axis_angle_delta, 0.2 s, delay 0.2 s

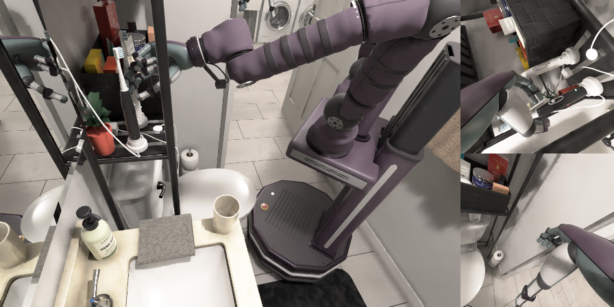R 488 31 1255, 0 0 -100, 100 0 0, 114, tips 15 -24 137, 21 109 141, 4 109 141, -13 110 136, -28 111 118. L 472 625 1182, 16 91 -39, -98 21 7, 39, tips 15 -15 139, 24 -69 140, 6 -69 140, -9 -32 70, -22 -32 63. Camera 57 932 1471, 33 -64 -69, -84 -54 10

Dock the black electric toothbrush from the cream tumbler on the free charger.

right position: 0.0 0.0 0.0; rotation: 0.58 -0.71 -0.40 0.1
left position: -1.3 -7.1 0.6; rotation: 0.13 0.45 0.89 0.1; gripper: 3.9; thumb: 0.0 0.1 0.1; index: 0.0 -0.1 0.0; middle: -0.1 0.1 0.0; ring: 0.0 0.0 -0.1; little: 0.0 0.0 0.0
